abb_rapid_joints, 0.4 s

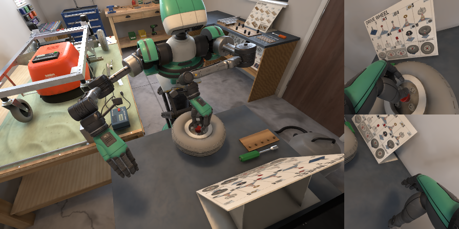R joints 76 65 -44 74 89 -78 -25, 584 -436 193, 0 0 -100, 89 46 0, 95, tips 15 -8 124, 21 102 126, 4 102 125, -12 103 122, -27 100 104. L joints 105 3 -93 91 58 -96 119, 510 -106 145, 12 -14 -98, -87 -50 -3, 8, tips 15 -30 124, 15 -63 125, 6 -44 74, -10 -40 66, -22 -39 60. Torso joints 231. Base. Camera 939 -349 690, -70 20 -69, 34 94 -7
T_ROB_R: MoveAbsJ [76.0,65.3,-43.9,73.9,88.7,-77.9,-24.5], vmax, fine, tool0;
T_ROB_R: g_MoveTo 95.3;
T_ROB_R: Set_thumb [15.1,-8.4,123.9];
T_ROB_R: Set_index [20.8,101.8,125.5];
T_ROB_R: Set_middle [4.1,101.8,125.2];
T_ROB_R: Set_ring [-12.3,102.7,121.6];
T_ROB_R: Set_little [-27.4,100.5,104.4];
T_ROB_L: MoveAbsJ [105.3,3.3,-93.3,90.6,58.2,-96.3,118.8], vmax, fine, tool0;
T_ROB_L: g_MoveTo 8.4;
T_ROB_L: Set_thumb [15.3,-30.2,124.3];
T_ROB_L: Set_index [15.3,-63.2,125.3];
T_ROB_L: Set_middle [5.8,-43.9,73.9];
T_ROB_L: Set_ring [-9.9,-40.2,65.7];
T_ROB_L: Set_little [-21.7,-38.7,59.7];
Set_torso [231.1];
Set_base [0.0,0.0,0.0];

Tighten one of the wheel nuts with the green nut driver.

T_ROB_R: MoveAbsJ [75.7,65.2,-44.0,73.8,88.7,-77.6,-24.6], vmax, fine, tool0;
T_ROB_R: g_MoveTo 95.4;
T_ROB_R: Set_thumb [14.8,-9.4,124.2];
T_ROB_R: Set_index [20.9,102.4,124.9];
T_ROB_R: Set_middle [4.1,101.6,125.2];
T_ROB_R: Set_little [-27.8,101.9,103.6];
T_ROB_L: MoveAbsJ [105.1,11.6,-93.1,97.1,57.7,-86.5,102.8], vmax, fine, tool0;
T_ROB_L: g_MoveTo 8.2;
T_ROB_L: Set_thumb [15.4,-29.7,124.3];
T_ROB_L: Set_index [15.1,-63.0,125.2];
T_ROB_L: Set_middle [6.1,-44.1,73.5];
T_ROB_L: Set_ring [-9.9,-40.6,65.3];
T_ROB_L: Set_little [-21.5,-38.6,59.8];
Set_torso [233.1];
